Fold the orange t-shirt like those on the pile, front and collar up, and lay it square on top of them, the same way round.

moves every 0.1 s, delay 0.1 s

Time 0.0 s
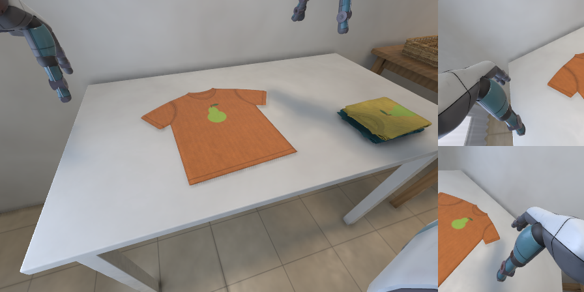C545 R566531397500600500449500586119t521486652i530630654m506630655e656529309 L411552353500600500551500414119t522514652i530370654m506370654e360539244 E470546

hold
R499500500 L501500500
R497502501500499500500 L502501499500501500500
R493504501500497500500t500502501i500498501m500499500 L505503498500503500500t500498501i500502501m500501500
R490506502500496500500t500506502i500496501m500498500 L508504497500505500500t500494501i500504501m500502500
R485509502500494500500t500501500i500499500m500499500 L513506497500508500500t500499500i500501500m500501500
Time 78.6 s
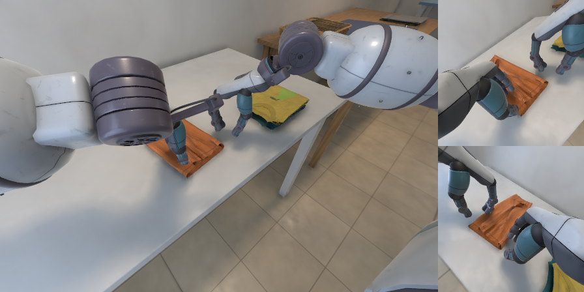C545 R507587355488598484413498550030t521533654i530583654m506583655e645554322 L476587331513599506540501408039t521471653i530412655m506412655e372535261 E470546

R488498495501497499500e489502511
R488498495501497499500e490504510
R489499495500497499500e489502510
R490498496500497499500e491500509
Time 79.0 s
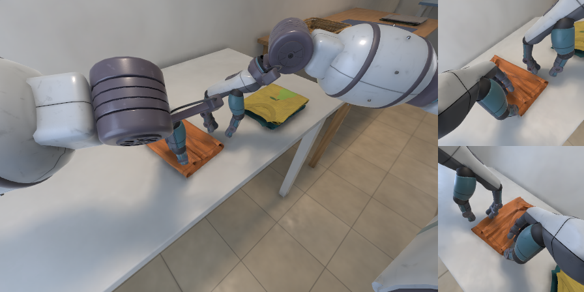C545 R501586353491598485411498545030t521533654i530583654m506583655e640555326 L476587331513599506540501408039t521471653i530412655m506412655e372535261 E470546

R491497497501497500500e491498508
R492498496501497499500e494499507
R492498496501498499500e493500507
R493498497501498499500e492500507
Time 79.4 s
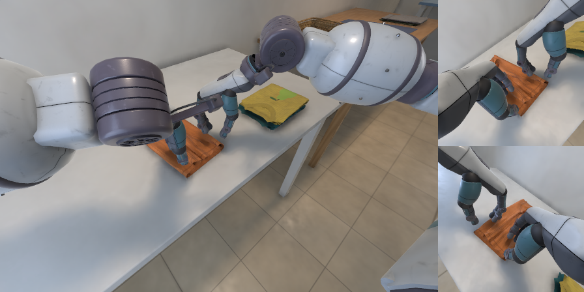C545 R498585351493599485409499541030t521533654i530583654m506583655e636555329 L476587331513599506540501408039t521471653i530412655m506412655e372535261 E470546

R494498498e495500505
R495499498501499499500e495499505
R496499498501499500500e496498503
R497500498500498500500e496498503
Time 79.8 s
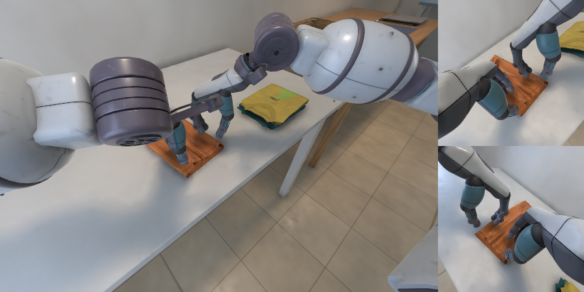C545 R495585350494599487408500539030t521533654i530583654m506583655e633555332 L476587331513599506540501408039t521471653i530412655m506412655e372535261 E470546

R498499499500499500500
hold
hold
R499500500
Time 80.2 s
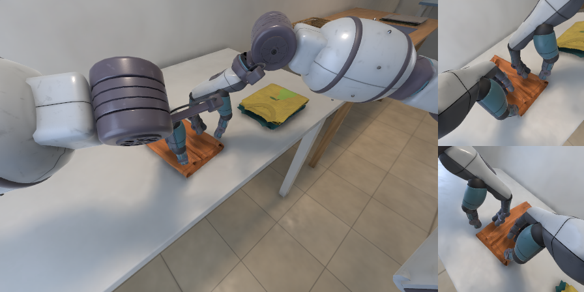C545 R494584350495599487408500538030t521533654i530583654m506583655e633554333 L476587331513599506540501408039t521471653i530412655m506412655e372535261 E470546

hold
R500500500
hold
R500501500t500499500i500501500m500501500 L500501500
R500503501 L501502501
